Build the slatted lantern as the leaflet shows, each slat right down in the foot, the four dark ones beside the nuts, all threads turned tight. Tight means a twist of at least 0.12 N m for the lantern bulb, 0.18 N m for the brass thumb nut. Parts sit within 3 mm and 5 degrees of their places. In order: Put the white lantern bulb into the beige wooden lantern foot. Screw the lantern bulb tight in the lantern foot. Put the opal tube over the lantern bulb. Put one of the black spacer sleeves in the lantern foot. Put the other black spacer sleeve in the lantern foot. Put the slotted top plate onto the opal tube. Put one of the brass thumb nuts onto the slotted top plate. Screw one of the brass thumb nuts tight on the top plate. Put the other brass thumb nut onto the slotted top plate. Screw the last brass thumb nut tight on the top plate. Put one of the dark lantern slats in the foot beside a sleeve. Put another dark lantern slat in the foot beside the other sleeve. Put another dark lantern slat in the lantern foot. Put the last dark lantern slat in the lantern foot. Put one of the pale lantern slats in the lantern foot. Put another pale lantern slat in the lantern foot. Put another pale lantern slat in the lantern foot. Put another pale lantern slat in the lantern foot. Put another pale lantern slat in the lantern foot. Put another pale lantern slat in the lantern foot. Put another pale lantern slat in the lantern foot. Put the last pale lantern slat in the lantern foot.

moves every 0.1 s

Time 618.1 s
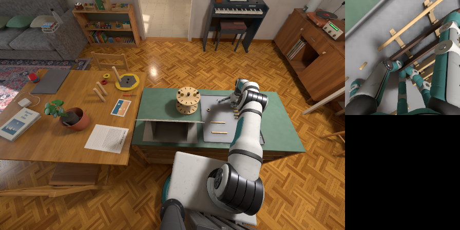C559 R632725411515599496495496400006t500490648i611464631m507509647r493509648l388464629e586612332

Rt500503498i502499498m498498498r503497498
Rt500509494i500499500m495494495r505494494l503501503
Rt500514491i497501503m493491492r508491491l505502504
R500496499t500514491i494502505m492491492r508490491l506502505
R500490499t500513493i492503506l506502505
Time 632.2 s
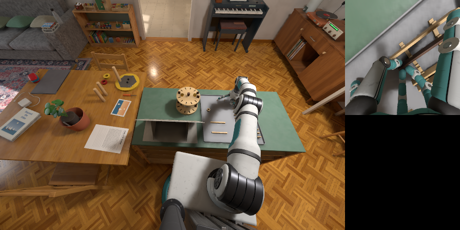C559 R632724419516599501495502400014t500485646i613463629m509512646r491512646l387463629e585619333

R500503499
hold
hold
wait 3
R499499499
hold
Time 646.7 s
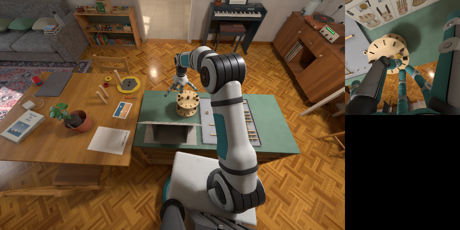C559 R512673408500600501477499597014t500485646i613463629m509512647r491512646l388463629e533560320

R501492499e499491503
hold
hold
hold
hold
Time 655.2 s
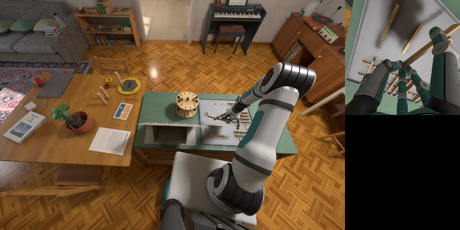C559 R603716370498600501544500590003t500490647i590471645m505507649r494507647l411471645e583567319

R445489528499509498500
R450489526499507498500
R457487523500504499500
R468479518
R479466512
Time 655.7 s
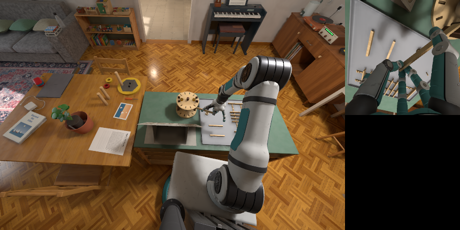C559 R580707382501600500551500586003t500490647i590471645m505507649r494507647l411471645e567564323

R486456508
R487451507
R483452509
R477456513
R471463517
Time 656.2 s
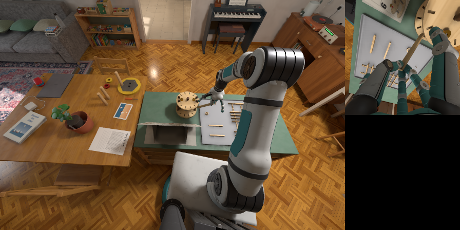C559 R569683389500600500551500586003t500490647i590471645m505506649r494507647l411471645e560552315

R468470520
R466477520
R466484519
R471489516
R478491512
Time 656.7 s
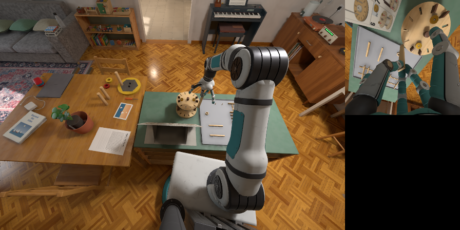C559 R552674399500600500551500586003t500490647i590471645m505506649r494507647l411471645e552552315

R488489506
R499484500501501501500
R503474498501502501500
R500465500500502500500
R490464506500503500500
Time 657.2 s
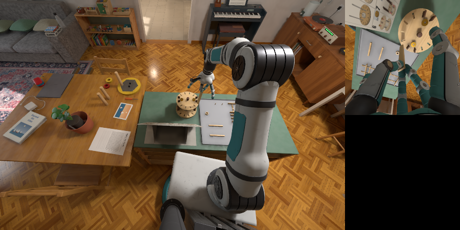C559 R550661401500600500553500585003t500490647i590471645m505506649r494507647l411471645e550549312

R478471515500505500500
R467482522500507500500
R459492528500508500500
R456498530500508501500
R455500530500509501500
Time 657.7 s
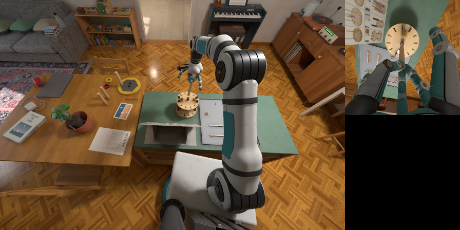C559 R530655415500600500565500576003t500490647i590471645m505506649r494507647l411471645e543556318

R459504527500508500500
R466511522501507500500
R476517515501505501500
R487518508501503501500
R496514503
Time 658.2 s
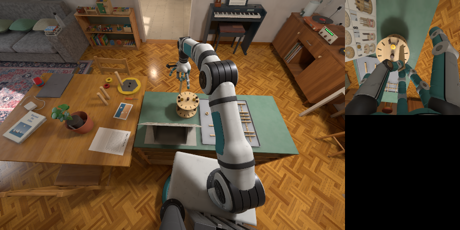C559 R516662424500600500572500569003t500490647i590471645m505506649r494507647l411471645e535571327

R500507500
R500502498
R500500498
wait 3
Rt500513492i499501501m491486490r508491493
hold
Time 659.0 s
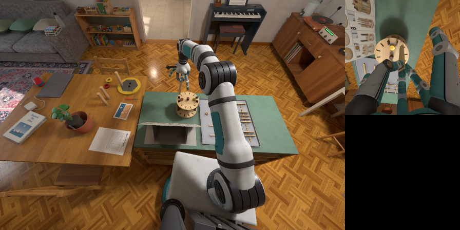C559 R515664425500600500572500569003t500490647i590471645m505506648r494507647l411471645e535572328

R503498498
R504499497
hold
hold
hold
R501499499500500499500
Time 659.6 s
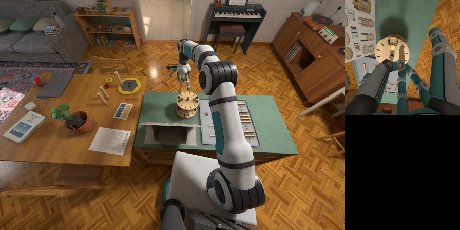C559 R516664424500600500572500569003t500490647i589471645m505506648r494507647l411471645e535571328

R501500500
R502501501500500499500
R502502501500501498500
R503502501
R503503501501500498500
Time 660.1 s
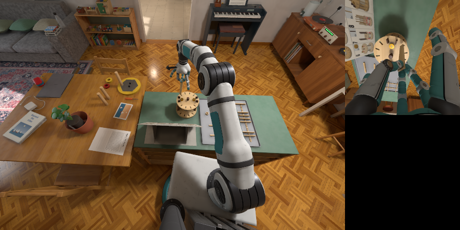C559 R517665426503600500573498569003t500490647i589471645m505506648r494507647l411471645e535573329

R503503501501500498500
R501503500
R502503500500500499500
R502504500
R501504499
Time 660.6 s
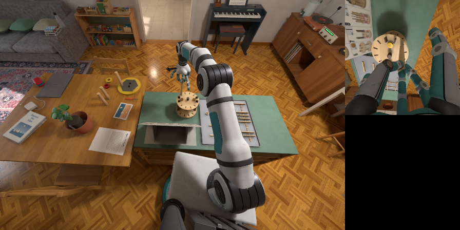C559 R517668427505600501572496569003t500490647i589471645m505506648r494507647l411471645e534576330

R501504498
R501504498
R501504498
R501504499
R501504499
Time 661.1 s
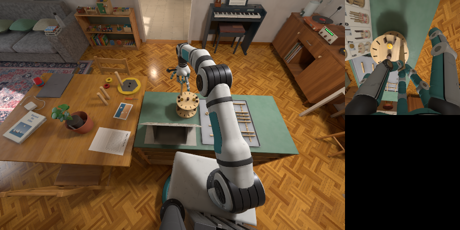C559 R517671427505600501572496569003t500490647i589471645m505506648r494507647l411471645e534577330

R501503498
R501501498
hold
hold
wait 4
R501509498
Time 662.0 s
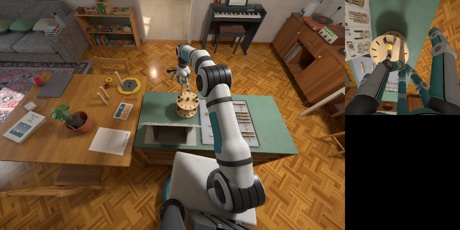C559 R517672426505600501572496569003t500490647i589471645m505506648r494507647l411471645e534577331

R501519498
R501530499
R500536499501500500500m492485491
R501539498
R501536498
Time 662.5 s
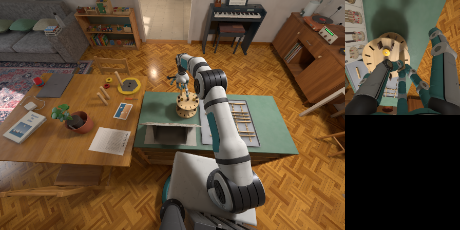C559 R517688426505600501572496569003t500489647i589471645m506506649r494507647l411471645e533585334

R501529499
R501522499
R501515499
R501511498
R501508498
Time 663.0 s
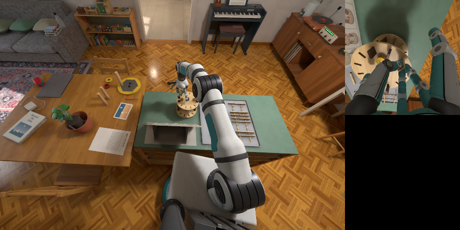C559 R518700426505600501572496569002t500489647i589471645m506506649r494507647l411471645e533592336

R501507498
R500505499
R500503499
hold
hold
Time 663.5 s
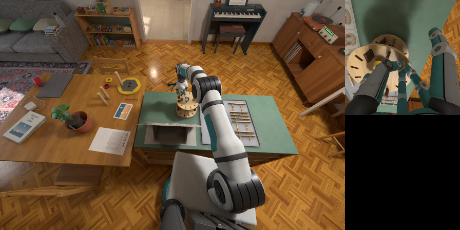C559 R517703426505600501572496569002t500489647i589471645m506506649r494507647l411471645e533594336

hold
R501499499500501500500t500507496m496493495r504495497
Rt500499500m500499500r500499500
Rm501501499r500501500
Rm501501499r500501500
R501498498t500500499m500501498r500501499
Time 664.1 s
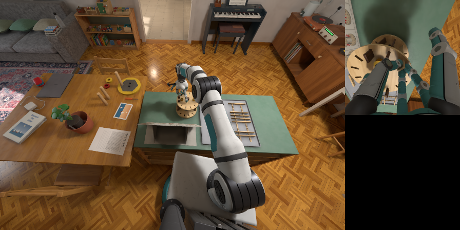C559 R517704427505600501573496568006t500487648i589471645m507507649r493508647l411471645e533595336

R501496498t500499499i502499499m500501499r499501499l498500499
R502490498t500495499i503499499m502504499r498504499l497499499
R504482497500499500500i513496493m503505499l487496493
R511471493500498501500t500498500i514495491m502504499l484495491
R521463488500497501500t500501500i512496492l485495490
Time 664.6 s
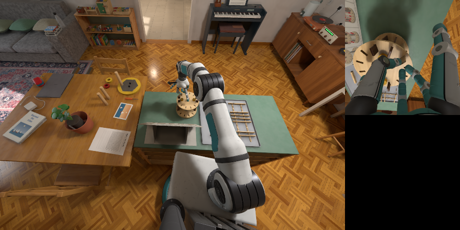C559 R520697425505600501572496569015t500483647i599468640m509511647r491511646l401468640e534587334

R534464481500495501500t500502500i510496492m500501500l488496491
R545473475500493501500i510497492l492497493
R553485471500493502500
R558494469500492502500l498499498
R560498468499492502500i502499498l497499497
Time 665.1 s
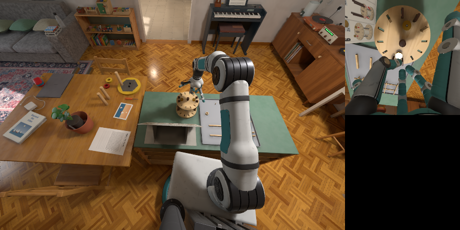C559 R543685413501600503563497578014t500485647i611464630m509512647r491512646l390464632e547566326

R560499467499492502500
R560499467500491502500l498500498
R561499467500491502500l498500498
R561499467500492502500
R560499467500492502500l497499497
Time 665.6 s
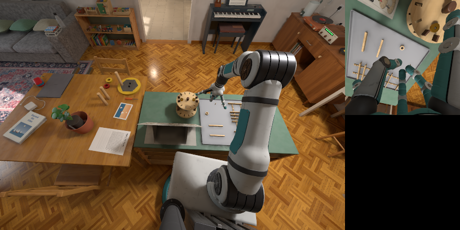C559 R576685395497600503550500587014t500485647i612463629m509512647r491512646l390464631e563556317

R560499467501492501500
R560499467501492501500
R560499468500491501500
R559501468500491502500
R558507468501492502500
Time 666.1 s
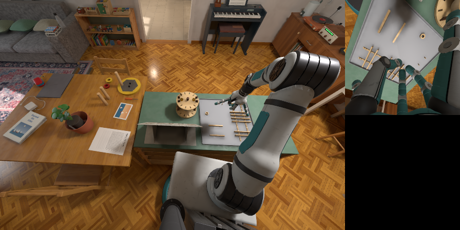C559 R608685378492600503535500594014t500485647i612463629m509512647r491512646l389464631e579553309

R556514469501493501500
R553524471501493501500
R551531473501492501500
R550535473501493501500
R549536473501493501500
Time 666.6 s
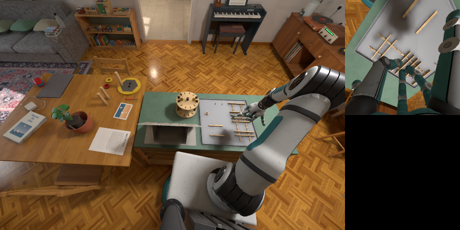C559 R636699363488599504522499598014t500485647i612463629m509512647r491512646l389464631e597563307

R549536472501493501500
R549536473501493501500
R548536474501493500500
R545536475501494500500
R535534480501495500500
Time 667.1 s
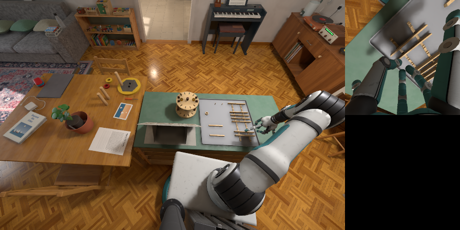C559 R662719349485599504509497600014t500485647i612463629m509512647r491512646l389464631e615584303

R524531485501496500500
R512523492
R503514497
R499506500
hold
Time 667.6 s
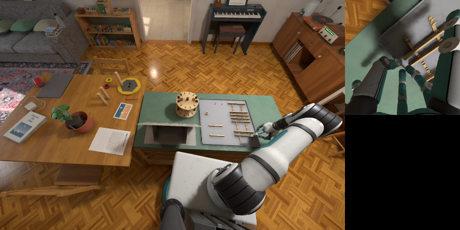C559 R669731345484599504505497600014t500485647i612463629m509512647r491512646l389464631e620596301

hold
hold
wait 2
R497498500
hold
R498499500
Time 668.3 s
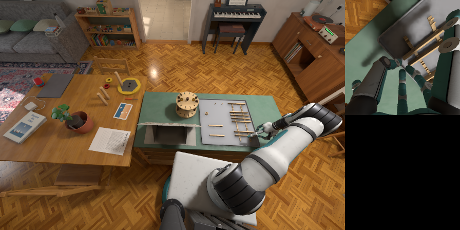C559 R669731345485599504505497600014t500485647i612463629m509512647r491512646l389464631e620595302

hold
hold
R495502500
R491506500
R488510500500499500500
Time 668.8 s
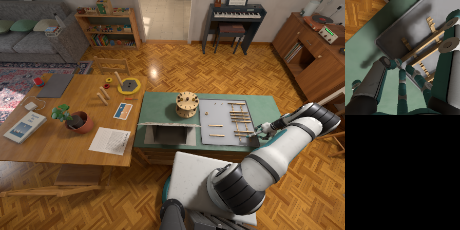C559 R666733346485599504505497600014t500485647i612463629m509512647r491512646l389464631e620596302

R489512500
R492512500
R495510500
R498508500
R499506500
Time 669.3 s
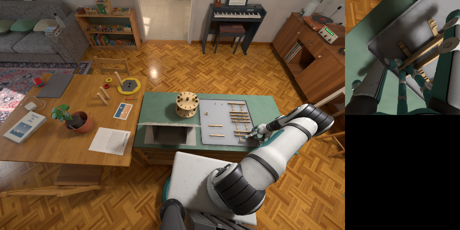C559 R664739346484599504504497600014t500485647i612463629m509512647r491512646l389464631e620600304

R499504499
R499502499
hold
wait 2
Rt500504500m497497500r502498500l499499499
Rt500505500m497496500r503497501
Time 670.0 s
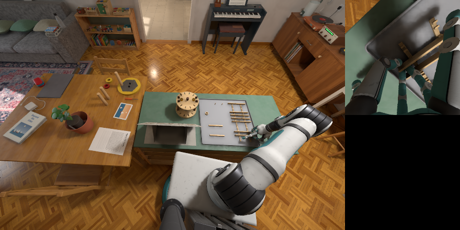C559 R664740346484599504505497600014t500485647i612463629m509512647r491512646l389464631e620601304

Rt500505500m496496500
Rt500505500m496495500r503496500l499500499
Rt500501500m498497500r504495500
Rm499499499r505494501
Rt500506496i499500501m496495496r504495496
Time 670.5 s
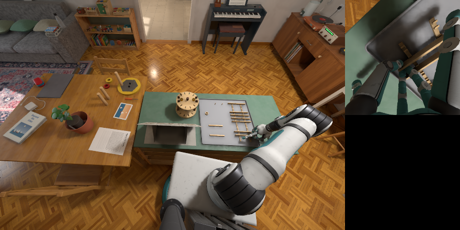C559 R664740346484599504505497600006t500489648i612463629m507508648r493508649l389464631e620601304

Rt500512493i495502505m493491493r506492492l502501501
Rt500516490i494502505m491488491r508490489l505502504
Rt500514492i494502505m491489492r508490491l507502506
R498496499i494502505l505502504
R497490499i494502505l503501502
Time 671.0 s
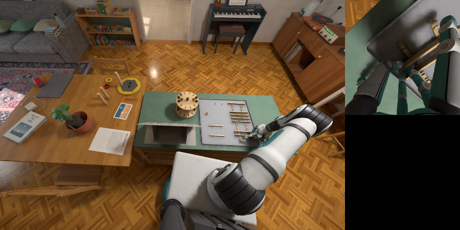C559 R664740346484599504505497600003t500491646i606465635m506508647r494508647l397467638e620600304

R493483502500501500500i494502505r508491493
R485476505500503499500i495502504l503501502
R472473510499505498500r507491493l504501503
R458473516498507498500
R447477521498509498500
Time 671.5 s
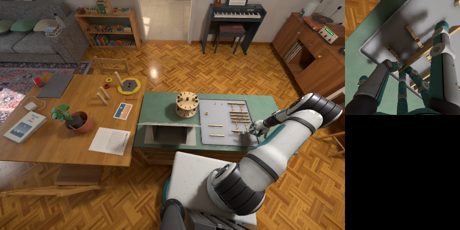C559 R652728351487599504512498599003t500491646i600468640m506508647r494508647l402468641e612586307

R442482523498511497500m491488491l499500499
R439485523498512497500
R439486524498512497500
R439486524498511497500
R440486524498511498500r507492494
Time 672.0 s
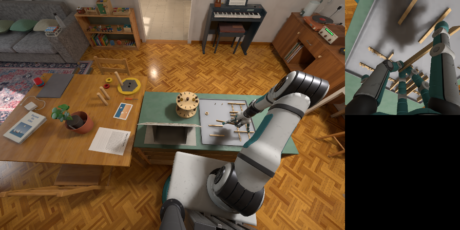C559 R621720364494600502532500595003t500491646i599468640m506508647r494508647l405469643e593572316

R440486524499512498500
R440487524499512497500
R442488524499510497500
R446490524499507498500
R455487522500505500500
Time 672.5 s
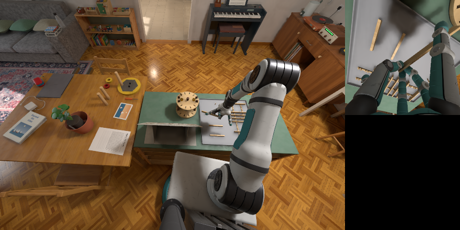C559 R589714377500600500550500587003t500491646i599468640m506508647r494508647l405469643e572566323

R465480518
R476468513t499514492m490487491r506493495
R485457508500500500500
R488451507
R484451509
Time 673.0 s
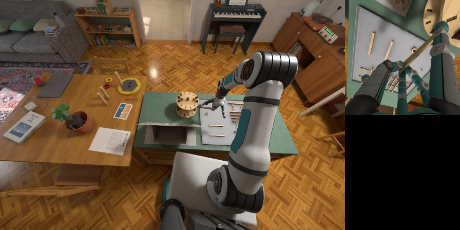C559 R576696385501600500552499586003t500492647i599468640m505508647r493508648l405469643e563556318

R478456513
R472461517
R468468519
R466476519
R466483519t499513492m492486490r509489492
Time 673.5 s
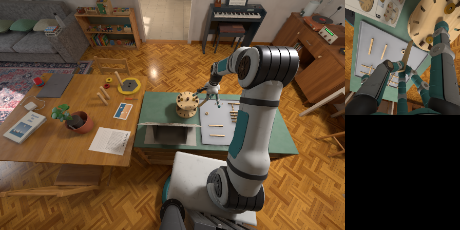C559 R561676394501600500552500586003t500492647i599468640m504508647r492508648l405469643e554551314

R469488518
R477491513t499513491r509490492
R489491506t499514491m493486490
R499484500501501501500t499514491
R505474496501503501500t499514492
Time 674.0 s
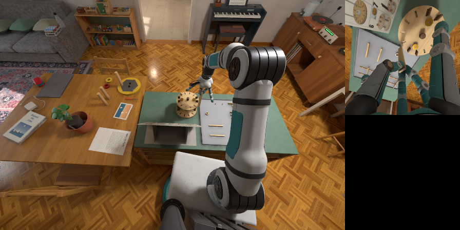C559 R551670400501600500552500585003t500491646i599468640m504508647r493508647l405469643e550551314

R502470500500507501500t499514491m493486490
R492471510500513501500t499514491
R480479523500519500500t499514491
R470489533500523500500t499514491
R464497539500526500500t499514492
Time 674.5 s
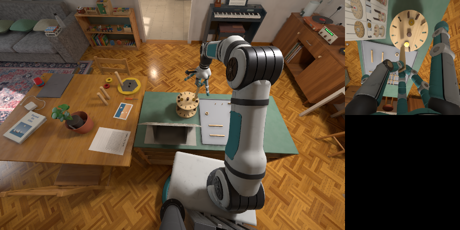C559 R543658409500600500574500568003t500491646i599468640m505508647r493508647l405469643e547553316

R462499540500527500500t499514492
R464501538500525500500t499514492m494485491
R468504533501523501500t499514491m494485490
R476508525501519501500t499514491
R486511515501512500500t499514491
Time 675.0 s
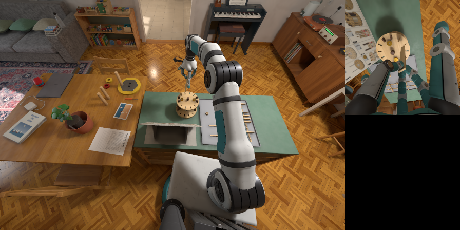C559 R525660428500600499596500529003t500491647i599468640m505507647r493508647l405469643e539574330

R494510506501506500500t499514491
R499505501t499514491m494485490
R501501499t499514491
Rt499514491
Rt499514491m495485490
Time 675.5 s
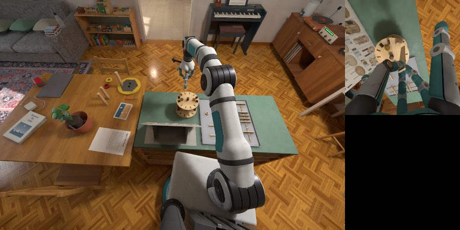C559 R523664431500600500597500524003t500491647i599468640m505507647r493508647l405469643e538578332

Rt499514491
Rt499514491
Rt499514491
Rt499514491r507491493
R503499497t499514491m495485491
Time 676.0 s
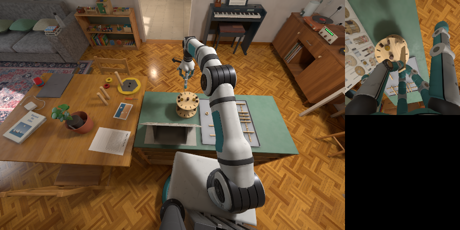C559 R523664430500600500597500524003t500491647i599468640m505507646r493508647l405469643e538578332

Rt499514491
Rt499514492
Rt499514492
Rt499515492
Rt499515491
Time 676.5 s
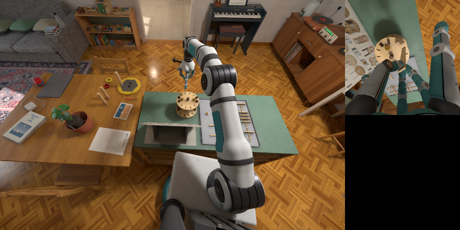C559 R524664430500600500597500524003t500490647i599468640m506506647r494508646l405469643e539577331

R502499498
R502500498
R503502498
R503504498t499515491m495485491r506490494
R503504498
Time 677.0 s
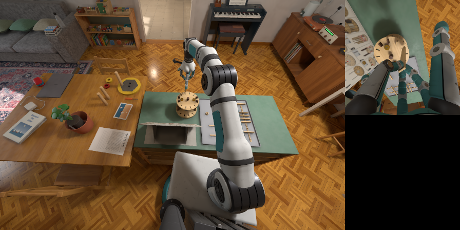C559 R525666430500600500597500524003t500490647i599468640m506506647r494508647l405469643e539577332

R503504497
R503504497
R503503497
R502504498
R502504499
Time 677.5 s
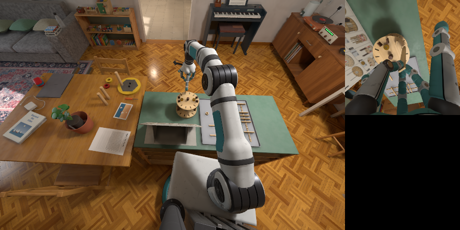C559 R526668430500600500597500524003t500490647i599468640m506506647r494508647l405469643e539578332

R501504499
R501504499
R501505498t499515491m496485491r505490494
R501505498
R501505498
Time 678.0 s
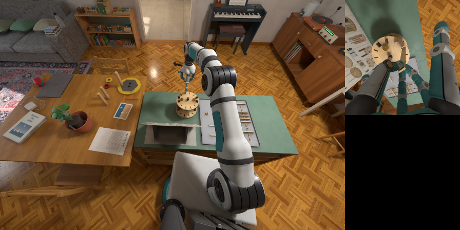C559 R526670430500600501597500524003t500490647i599468640m506506647r494508647l405469643e539579332

R501499499
R501499498
hold
hold
hold
hold
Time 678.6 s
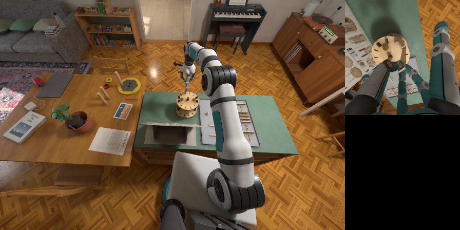C559 R526670430500600500597500524003t500490647i599468640m506506647r494507647l405469643e539579332

R501497498m497486492r504490494
R500495498
R498491498
R496489499499501501500
R494489499498501501500
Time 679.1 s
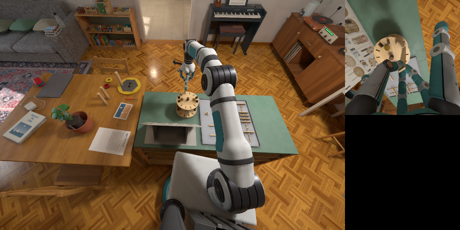C559 R524667430499600499597501523003t500490647i599468640m506506647r494507647l405469643e539578332

R493491499498501501500
R494493499
R497495498499501500500
R499496498t500516490r503490494
hold
